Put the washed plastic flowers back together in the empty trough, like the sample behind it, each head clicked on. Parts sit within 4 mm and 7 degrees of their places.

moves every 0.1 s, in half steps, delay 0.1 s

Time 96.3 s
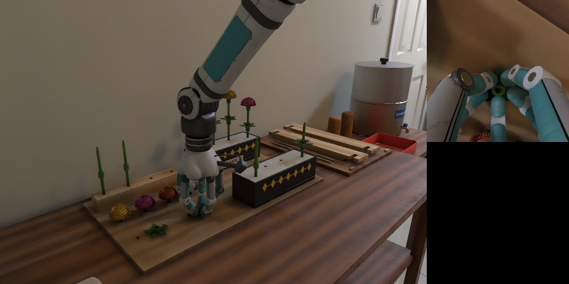C520 R488600423500600500403500476020t500485648i517495647m512516647r489516647l480494647e545468375

Ri493501499
R501498498t500506498i494500497m497496498r503495498l504501499
R503476500t500511495i488503493m492490494r508490494l511503495
R504450501500502500500t500516492i482505488m489485490r512484489l517505490
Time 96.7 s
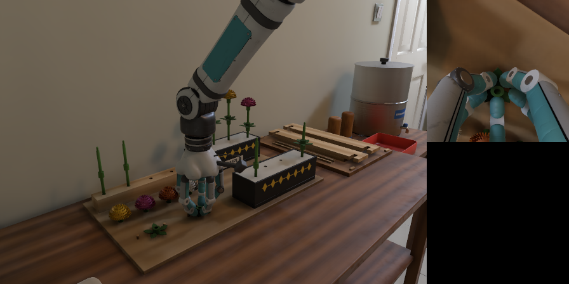C520 R488600423500600500403500476022t500485648i515497648m512517647r487516647l480494647e545468375

R518424507500504500500t500514492i483504489m490486491r511486490l515504491
R532410512500506500500t500512494i485503492m493488493r509488492l512503494
R544406513500508500500m494488493
R551410517498508499500t500513493i483503490m493487492r510486491l513503493
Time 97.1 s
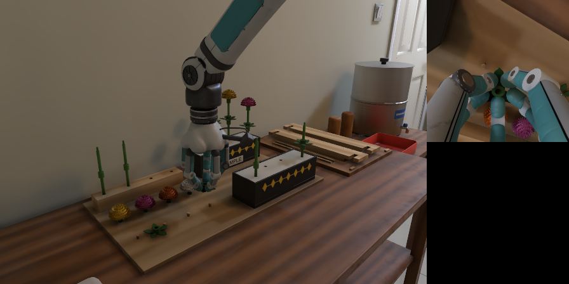C520 R493583425500600501402500480019t500486647i516497647m510517647r488516647l481495646e551458372

R558414521498510499500t500514492i481504489m492485491r511485490l515503492
R561416521500510500500t500515491i480504487m490484489r512483488l517504490
R561416521500510500500
R563416522498510499500
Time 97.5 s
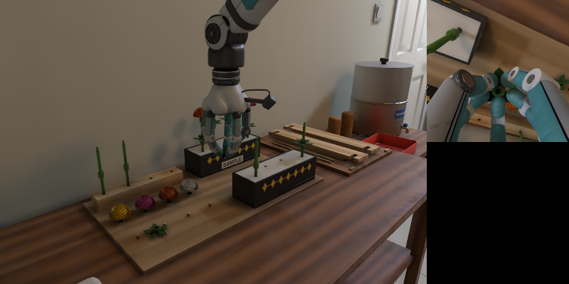C520 R505564430499600500401499487019t500486647i516497647m510517647r489516647l481495646e562445368

R564420523498508499500i480505488r512483489
R563424522500508500500
R554436517
R539454512500504497500
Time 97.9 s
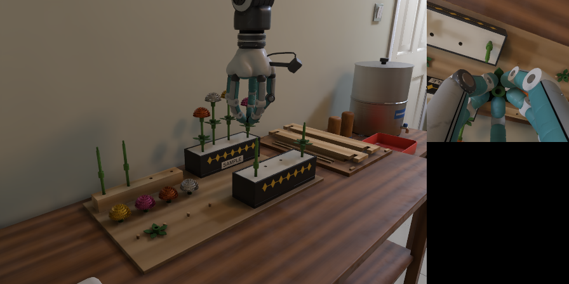C520 R519547435499600500400499493019t500486647i516497647m510517647r489516647l481495646e573437364

R520476507
R506492502500500500500
hold
hold
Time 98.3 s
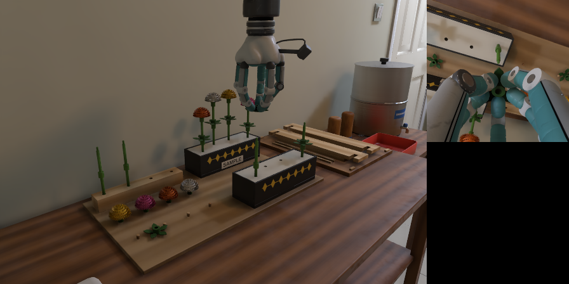C520 R522542436500600500400500494019t500486647i516497647m510517647r489516647l481495646e577435363

R503526497
R503554497
R503562497
R504554498
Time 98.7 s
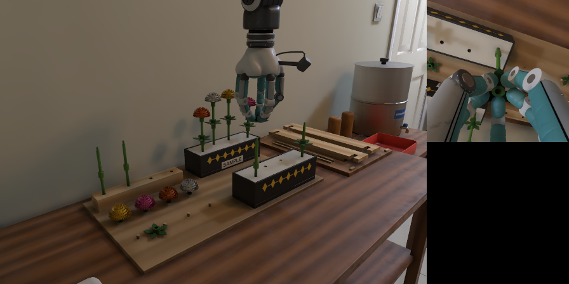C520 R523550436500600500400500494019t500486647i516497647m510517647r489516647l481495646e575436364

R504542498
R501530498
R501526498
R501526498
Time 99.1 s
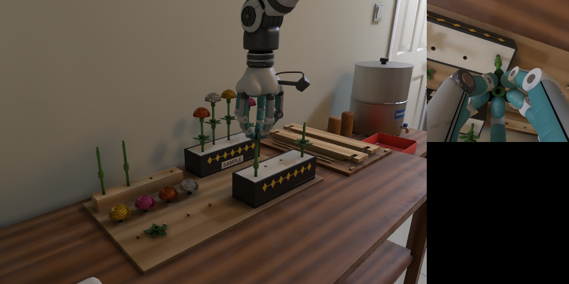C520 R523559436500600500400500494019t500486647i516497647m510517647r489516647l481495646e573439368

R501534498
R501544498
R501544498
R503540500
